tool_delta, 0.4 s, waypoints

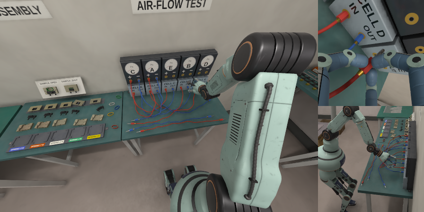R 269 572 608, -6 57 82, 82 -44 37, 10, tips 0 -13 133, 9 4 132, -13 8 133. Base. Head -10 54. Camera 693, 0 81 59, 100 0 0

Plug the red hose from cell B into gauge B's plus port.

R425523541508486505490t500506495i499500500m508492492 B500500500 E499499
